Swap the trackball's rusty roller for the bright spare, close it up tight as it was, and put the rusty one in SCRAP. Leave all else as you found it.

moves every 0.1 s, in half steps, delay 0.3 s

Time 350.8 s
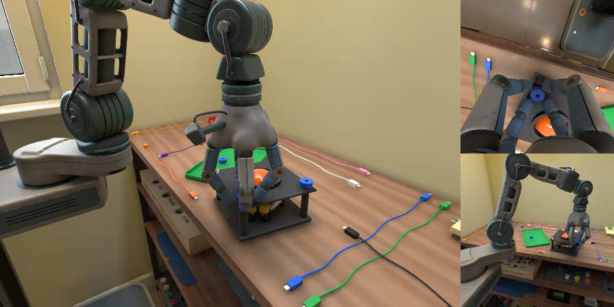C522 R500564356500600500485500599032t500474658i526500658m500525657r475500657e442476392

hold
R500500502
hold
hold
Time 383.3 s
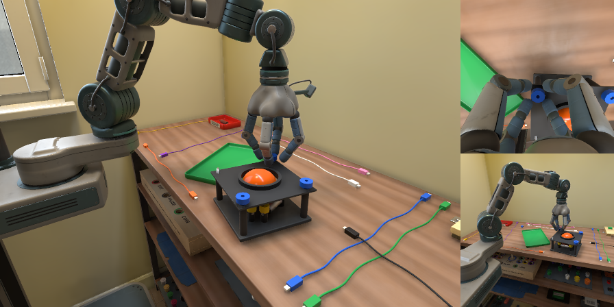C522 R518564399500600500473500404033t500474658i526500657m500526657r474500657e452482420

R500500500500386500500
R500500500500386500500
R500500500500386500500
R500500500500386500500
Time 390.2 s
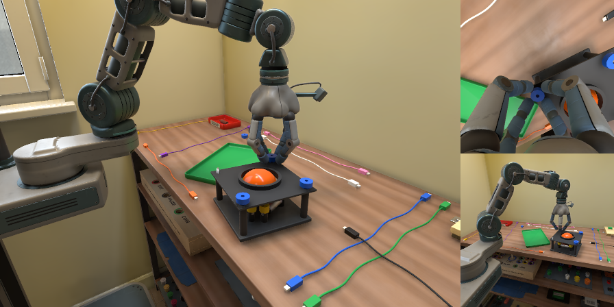C522 R518564399500600500429500429030t500476658i524500657m500525657r476500657e452482420

R498500502500388500500
R500500500500388500500i499500500
R500500498500386502500
R500500500500386502500
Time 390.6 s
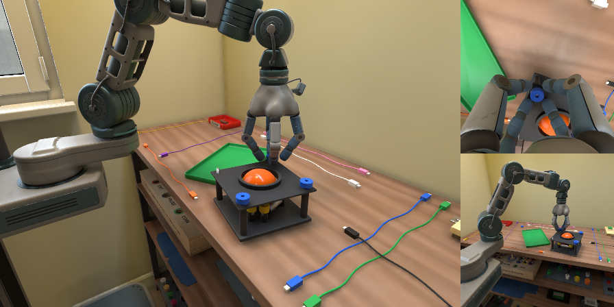C522 R519564399500600500505500400033t500474658i526500657m500526657r474500658e451481420

R500500500500388500500
R500500500500388500500
R500500500500386500500
R500500500500386500500
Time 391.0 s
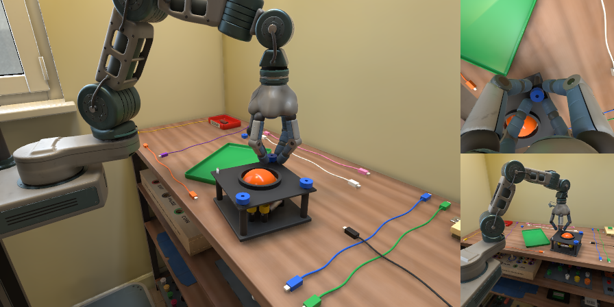C522 R519564399500600500577500436032t500474658i525500657m500526657r475500658e451480418

R500500500500386500500
R500500500500386500500
R500500500500388500500
R500498500500388502500
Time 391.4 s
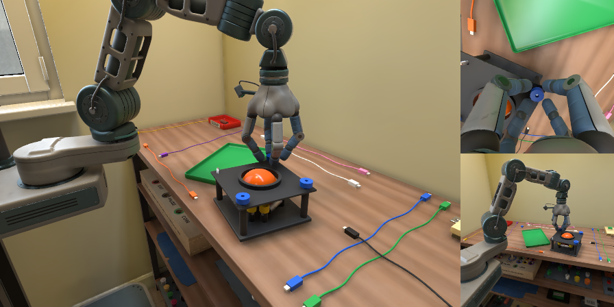C522 R519564399500600500600500503032t500474658i525500657m500526657r475500658e451479416

R500498500500386502500
R500500500500386500500
R500500500500386500500
R500500500500388500500
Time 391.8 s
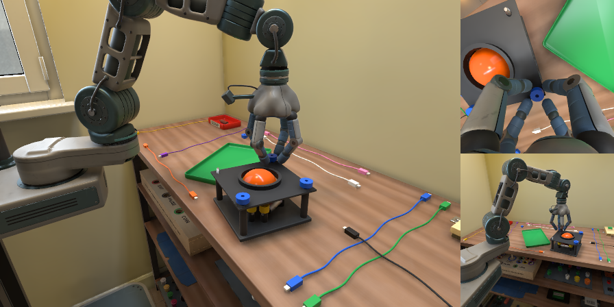C522 R519564399500600500557500582032t500474658i525500657m500526657r475500658e451478413

R500500500500388500500
R498500500500386500500
R498500500500394500500
R500500500502432500500
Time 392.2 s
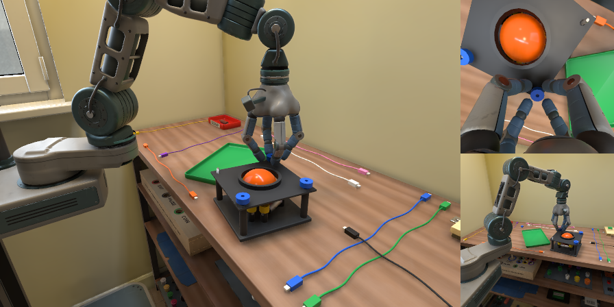C522 R519564399500600500479500598032t500474658i525500657m500526657r475500658e451478410

hold
hold
hold
Rt500506500i495500500m500495500r505500500
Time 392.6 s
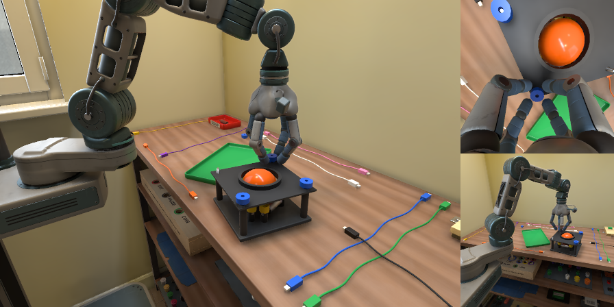C522 R518564399500600500426500567032t500474658i525500657m500526657r475500658e450477407

hold
Rt500506500i495500500m500495500r505500500
R500500500500508500500t500506500i495500500m500495500r505500500
R500500500500548500500t500501499i499500500m500495500r505500500
R500500500500588500500t500504498i496500498m500495498r505500498e502502520
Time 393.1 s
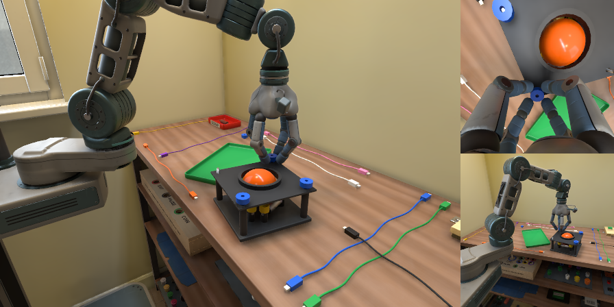C522 R518564399500600500426500568025t500479658i522500657m500523658r478500658e450477407

R500500500498610500500t500509495i489500494m500489494r511500494
R500500500498614500500t500513493i482500490m500483490r517500490
R500500500500614500500t500513493i482500490m500482490r518500490
R500498500500614500500
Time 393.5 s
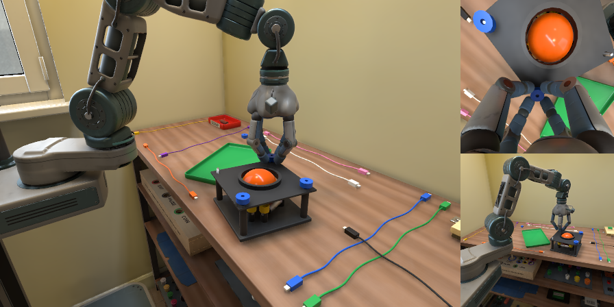C522 R519564399500600501452500588021t500480658i521500658m500520658r480500659e450478409

R500498500500614500500i483500491r517500491
R500498502500614500500
R500498502500614500500
R500498502500612500500
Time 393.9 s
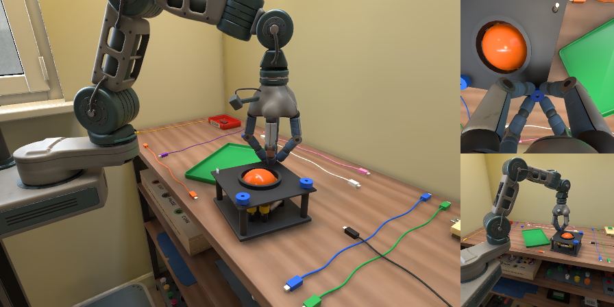C522 R519564399500600500532500595018t500482657i519500657m500519657r482500657e451478412

R500498500500612500500
R500498500500614500500
R500498500500614500500
R500498500500614500500
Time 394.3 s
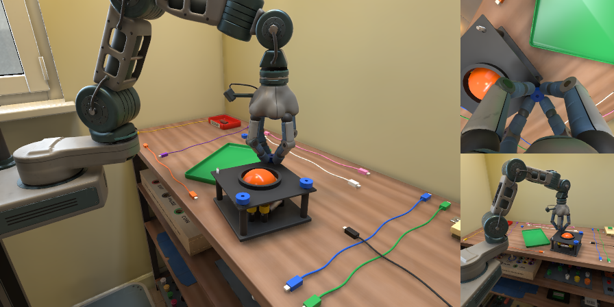C522 R518564399500600500592500540018t500482657i519500657m500519657r482500657e451479415

R500498500500614500500
R500498500500614500500
R500498500500614500500
R500498500500614500500
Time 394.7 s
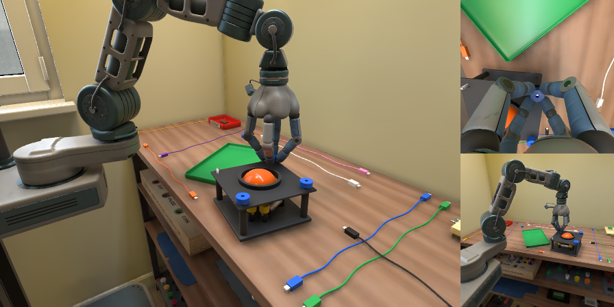C522 R518564399500600500591500459018t500482657i519500657m500519657r482500657e451480417

R500498500500614500500
R500498500500612500500
R500498500500614500500
R500498500500614500500
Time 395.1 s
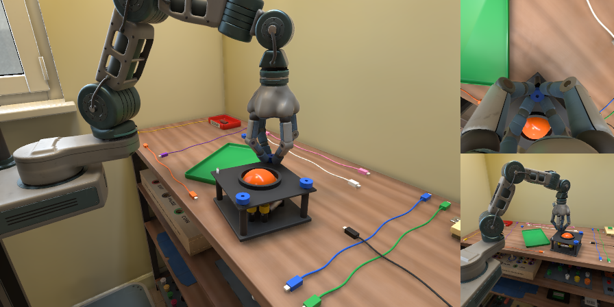C522 R518564399500600500531500405018t500482657i519500657m500519657r482500657e452481418

R500498500500614500500
R500498500498614500500
R500498500498614500500
R500498500500606498500
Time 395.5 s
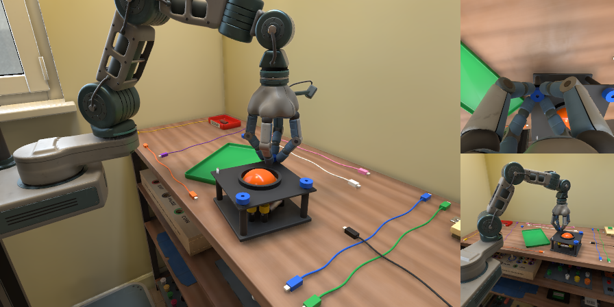C522 R518564399500600500451500413018t500482657i519500657m500519657r482500657e452482420

R500498500500568498500
hold
hold
hold
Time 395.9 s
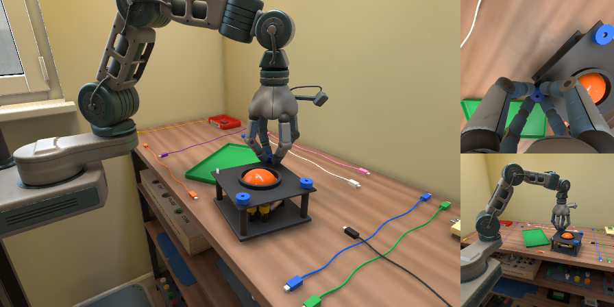C522 R519564399500600500403500475018t500482657i519500657m500519657r482500657e452483421

Rt500506498i491500496m500491496r509500496
R500498500500492500500t500501500i499500500m500501500r499500500
R500498500500456500500t500498500i502500500m500502500r498500500
R500500500500416500500t500496500i504500500m500504500r496500500
R500500500500396500500t500495500i504500500m500504500r496500500
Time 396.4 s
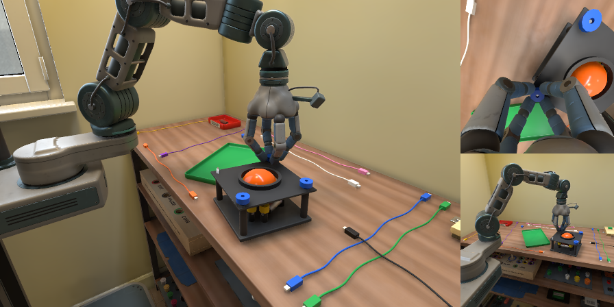C522 R519564399500600500401500486019t500481657i519500657m500519657r481500657e452483421

R500500500500392500500t500496500i503500500m500503500
R500500500500390500500i502500500m500502500r497500500
R500500500500390500500t500499500
R500500500500392500500t500499500i501500500m500501500
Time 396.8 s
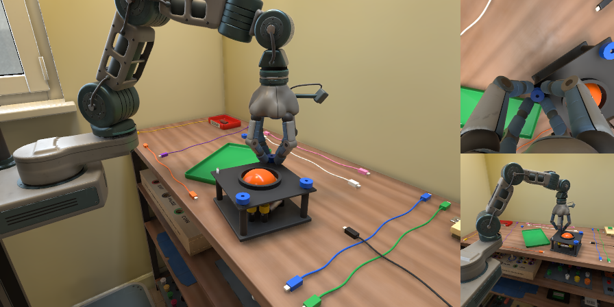C522 R519564399500600500420500440027t500477657i523500657m500523657r477500657e452482420

R498500500500392500500
R500500500500392500500i501500500
R500500500500392502500
R500500500500392502500e502500498
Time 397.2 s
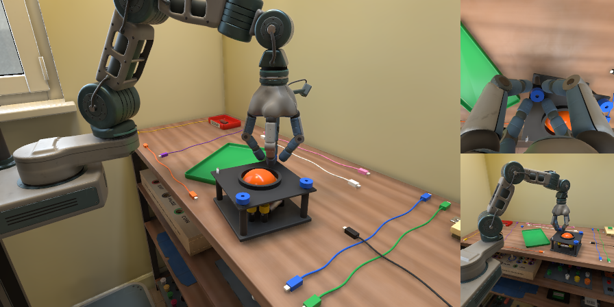C522 R519564399500600500487500401031t500475657i525500657m500525657r475500657e451481419

R500500500500392500500
R500500500500392500500
R500500498500392500500
R500500500500392500500
